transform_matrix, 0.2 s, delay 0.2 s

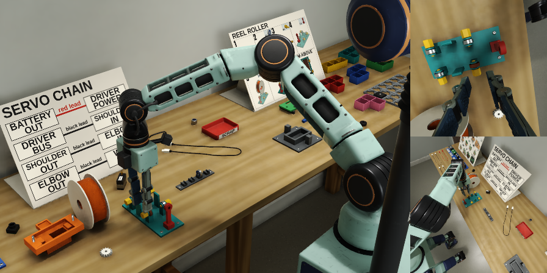R 544 241 88, -2 -1 -100, -100 5 2, 32. Camera -405 972 995, 60 -61 -51, -71 -70 0
matrix: -0.052 -0.999 -0.017 0.544 -0.999 0.052 -0.011 0.241 0.012 0.016 -1.000 0.088; gripper: 0.032

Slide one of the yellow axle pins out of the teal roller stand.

matrix: -0.050 -0.999 -0.015 0.544 -0.999 0.050 -0.012 0.241 0.012 0.015 -1.000 0.084; gripper: 0.028
